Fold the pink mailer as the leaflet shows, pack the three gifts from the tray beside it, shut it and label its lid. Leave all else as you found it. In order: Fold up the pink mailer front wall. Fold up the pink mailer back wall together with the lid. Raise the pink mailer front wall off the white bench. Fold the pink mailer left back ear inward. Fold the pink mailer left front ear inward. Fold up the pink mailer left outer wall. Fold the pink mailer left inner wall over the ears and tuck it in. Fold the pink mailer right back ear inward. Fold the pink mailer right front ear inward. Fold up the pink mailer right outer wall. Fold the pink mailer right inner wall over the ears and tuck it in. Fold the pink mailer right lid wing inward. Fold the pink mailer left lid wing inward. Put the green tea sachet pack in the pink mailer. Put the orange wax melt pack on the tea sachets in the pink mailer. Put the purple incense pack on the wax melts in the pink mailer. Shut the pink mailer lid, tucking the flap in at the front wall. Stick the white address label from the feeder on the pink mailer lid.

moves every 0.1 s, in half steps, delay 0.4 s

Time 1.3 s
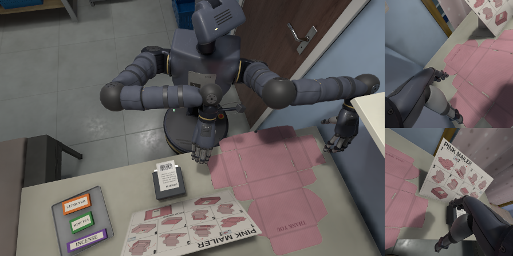C567 R520686306500600500486500401096t515488623i521606624m504606625r487607622l472604602e443647336 L639684317500600500514500599096t515512623i521394624m504394625r487393622l472396602e570629330

hold
B496500494
B485500479
R498498503 L499498502 B471501460
B463502449
L495494508 B464502450
B472501462
B486500481
L505506492 B497500492
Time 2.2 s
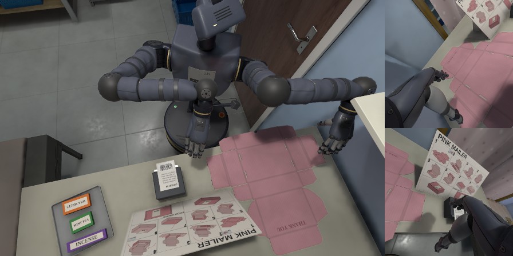C567 R509686320500600500475500403096t515488623i521606624m504606625r487607622l472604602e437647354 L628684316500600500525500597096t515512623i521394624m504394625r487393622l472396602e562629335

R503504492 L503504495 B501500488
B501500475
R495498504 B501500462
L496496502 B500500452
L497500498 B500500443
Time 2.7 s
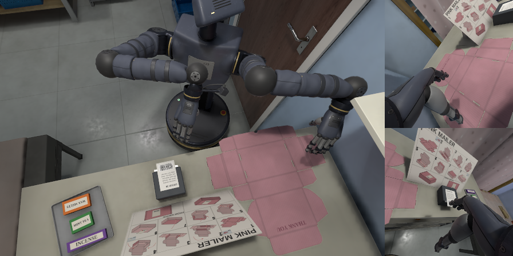C567 R504686325500600500468500405096t515488623i521606624m504606625r487607622l472604602e433647369 L622684314500600500532500595096t515512623i521394624m504394625r487393622l472396602e556629340

B500500435
R499500502 L498500499 B500500429
L497498501 B500500425
B500500422
B500500421
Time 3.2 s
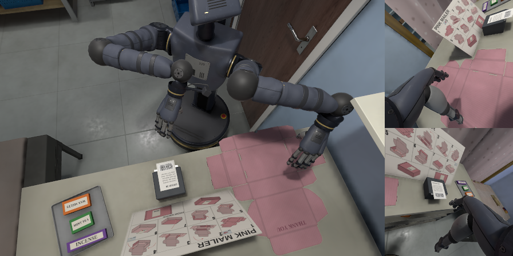C567 R484686332500600500451500413096t515488623i521606624m504606625r487607622l472604602e423647388 L598684298500600500549500587096t515512623i521394624m504394625r487393622l472396602e538629336

B500500422
B500500425
B500500429
B500500436
B500500444
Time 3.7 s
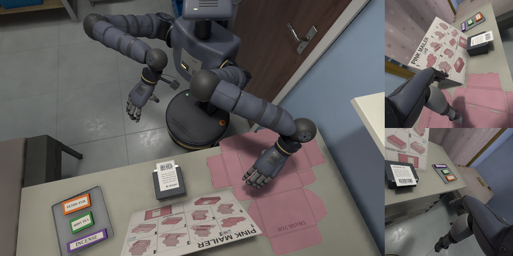C567 R456686348500600500428500430096t515488623i521606624m504606625r487607622l472604602e414647419 L556684284500600500572500570096t515512623i521394624m504394625r487393622l472396602e509629337

B500500453
B500500462
R501500498 L503500499 B500500473
B500500485
R502500497 L506500499
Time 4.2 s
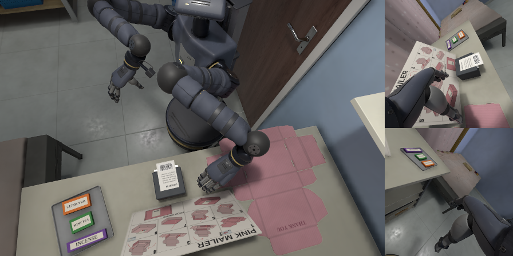C567 R439686367500600500414500449096t515488623i521606624m504606625r487607622l472604602e414647446 L521684281500600500586500551096t515512623i521394624m504394625r487393622l472396602e488629343

hold
hold
L499500502
hold
hold
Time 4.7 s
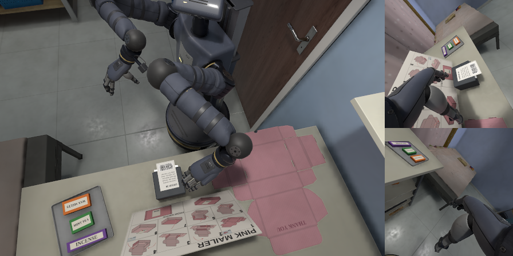C567 R435686371500600500412500453096t515488623i521606624m504606625r487607622l472604602e415647451 L513684281500600500588500547096t515512623i521394624m504394625r487393622l472396602e483629345

hold
hold
R500496500 L500496500
R500488500e500488500 L500486500e500488500
R500476500e500476500 L500476500e500474500
R502466501e500466500 L502468501e500466500
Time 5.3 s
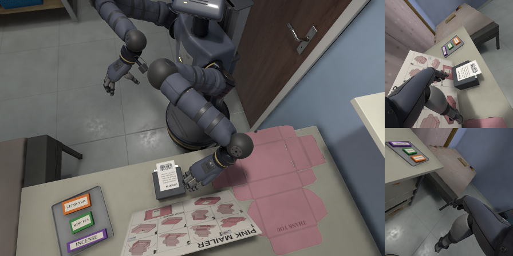C567 R436686371500600500412500453096t515488623i521606624m504606625r487607622l472604602e415647451 L513684281500600500588500547096t515512623i521394624m504394625r487393622l472396602e483629345

R502460501e500462500 L502460501e500462500
R500452500e502456501 L500452500e502458501
R500450500e502456501 L500450500e501456503
R500456500e500458500 L499456502e499458502
R500458500e500458500 L500456500e500458500
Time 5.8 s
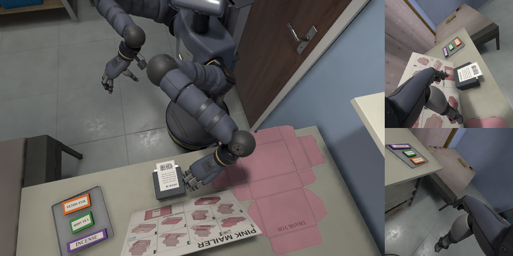C567 R436679371500600500412500453096t515488623i521606624m504606625r487607622l472604602e415640451 L514677281500600500588500547096t515512623i521394624m504394625r487393622l472396602e483623345

R500458500e500458500 L500458500e500458500
R500456500e500458500 L500458500e500458500
R500460500e500458500 L500460500e500458500
R499460502e500458500 L500458500e500458500
R499458502e500458500 L500456500e500458500
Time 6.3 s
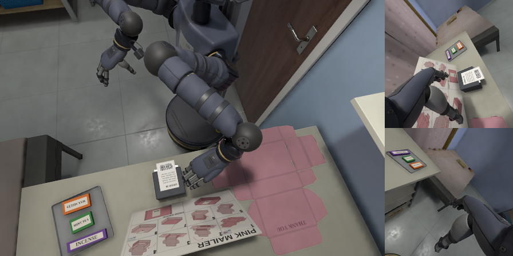C567 R435666371500600500412500453096t515488623i521606624m504606625r487607622l472604602e415629451 L513664281500600500588500547096t515512623i521394624m504394625r487393622l472396602e484611345

R500458500e500458500 L500458500e500458500
R500458500e500458500 L502458501e500458500
R502460501e500460500 L502460501e500460500
R502462501e500462500 L500462500e498462499
R500460500e500460500 L500462500e500460500
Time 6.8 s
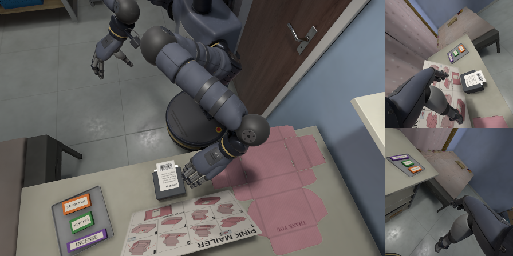C567 R435654371500600500412500453096t515488623i521606624m504606625r487607622l472604602e415617451 L513652281500600500588500547096t515512623i521394624m504394625r487393622l472396602e484600345

R500458500e500460500 L500460500e500458500
R500458500e500460500 L500458500e500458500
R500460500e500460500 L500460500e498460499
R500460500e500458500 L499460502e500460500
R500460500e500460500 L499460502e500460500
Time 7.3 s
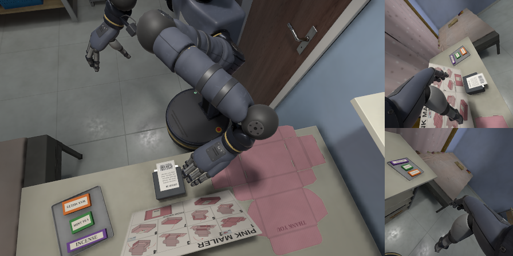C567 R435644371500600500412500453096t515488623i521606624m504606625r487607622l472604602e415606451 L513642281500600500588500547096t515512623i521394624m504394625r487393622l472396602e484589345

R500460500e500460500 L500458500e500460500
R500460500e500460500 L502460501e500460500
R500462500e500460500 L502462501e500460500
R502468501e497464501 L500468500e499462497
R501478503e497472501 L500478500e498470496
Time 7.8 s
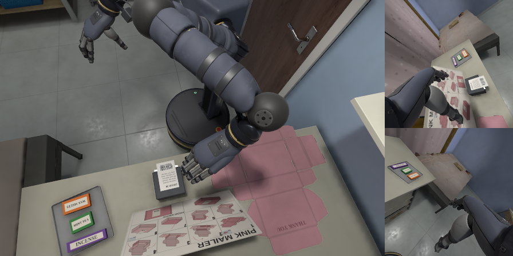C567 R435633371500600500412500453096t515488623i521606624m504606625r487607622l472604602e415595451 L513631281500600500588500547096t515512623i521394624m504394625r487393622l472396602e483578345

R499488502e497484501 L500488500e498482499
hold
hold
hold
hold
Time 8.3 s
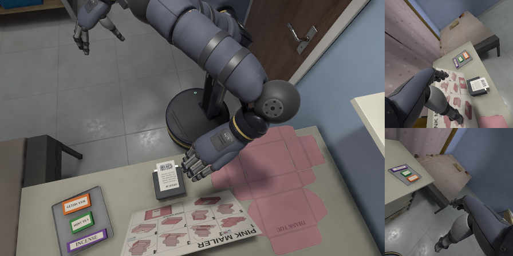C567 R436626371500600500412500453096t515488623i521606624m504606625r487607622l472604602e414587451 L514624282500600500588500547096t515512623i521394624m504394625r487393622l472396602e483569345

hold
R501500498
R505504496498500496500
R513510491495498490500
R520516487492498483500e492514502
R527520484489498476500e492518502
R534522481486500470500e489524502
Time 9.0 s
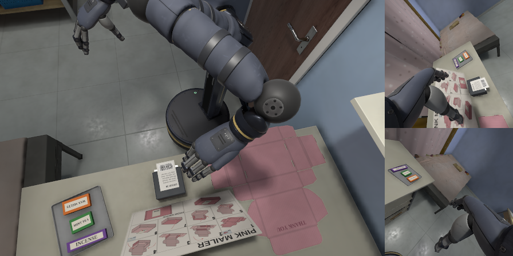C567 R436626371501600499412501453096t515488623i521606624m504606625r487607622l472604602e414587451 L513624281500600500588500547096t515512623i521394624m504394625r487393622l472396602e483569345

R543524478484500461500e487534499
R552522474483500456500e484536502
R558520473482502450500e484542502
R565514473480504442500e483548504
R569504473480506435500e482554505
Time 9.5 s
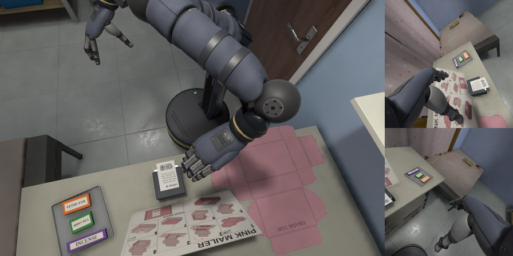C567 R447632365530595488415520451096t515488623i521606624m504606625r487607622l472604602e412593451 L514624282500600500588500547096t515512623i521394624m504394625r487393622l472396602e483569345

R571494474482510429500e483560504
R567482477482512422500e486562507
R562468478483514415500e486570510
R552456479486518410500e489574510
R536444481489520403500e491576513
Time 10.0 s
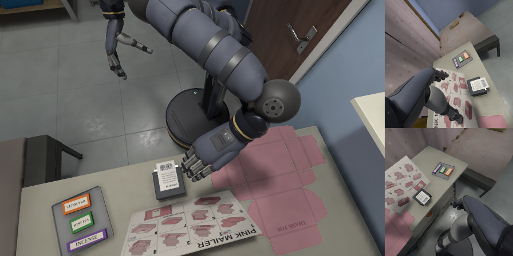C567 R467632357575559470435556449096t515488623i521606624m504606625r487607622l472604602e407607452 L513624281500600500588500547096t515512623i521394624m504394625r487393622l472396602e483569345

R518434483492522397500e494578520
R493428486495522392500e500582519 Le500502500
R470430488498522389500e502584523
R450438489501522384500e508584517
R435444489506518380500
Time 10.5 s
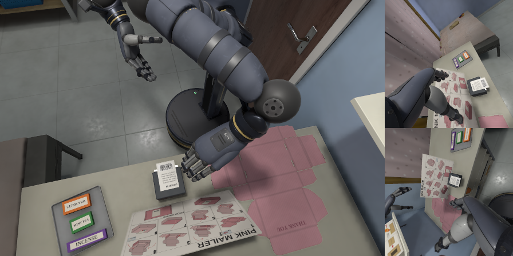C567 R477617351588488454485585449096t515488623i521606624m504606625r487607622l472604602e405626455 L513624281500600500588500547096t515512623i521394624m504394625r487393622l472396602e483568345

R428460490511512376500
R430478486514506371500
R436502480517500366500
R442526475521496364500
R449550472524494363500e538560474
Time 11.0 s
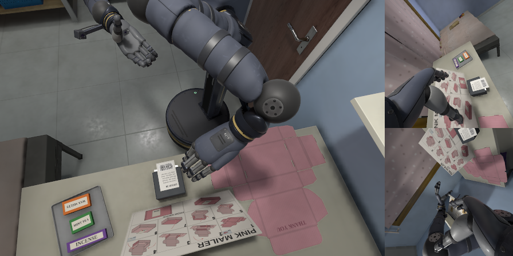C567 R459598347513423438568552449096t515488623i521606624m504606625r487607622l472604602e407647459 L513624282500600500588500547096t515512623i521394624m504394625r487393622l472396602e483569345

R456572472524494366500e540556476
R469594475524496370500e542556475
R482610479525498373500e544556476
R496618488526502379500e546552480
R503622499528508387500e547550485
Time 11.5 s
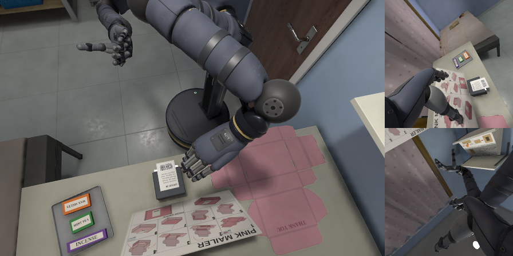C567 R443609340444466425582467453096t515488623i521606624m504606625r487607622l472604602e416664453 L513624281500600500588500547096t515512623i521394624m504394625r487393622l472396602e483569345

R503624514527516399500e549550494
R492622531529524411500e553554503
R471620548530534424500
R453616565529538440500e555554529
R449608576529538455500e552550538
